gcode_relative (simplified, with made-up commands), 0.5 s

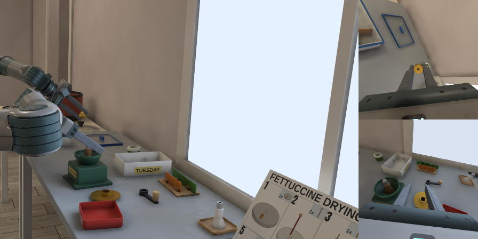R 629 -67 161, 78 20 -59, 25 -97 0, 47. L 632 397 186, 75 21 -62, 66 -19 73, 29. Base. Camera 437 -1352 514, 34 92 -18, 94 -33 7

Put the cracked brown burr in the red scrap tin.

T1 G91 G1 X-31.4 Y88.4 Z31.7 A0.1 B0.5 C-1.0 S44.2
T2 G91 G1 X0.0 Y0.7 Z-0.3 A0.0 B0.0 C0.0 S0.0
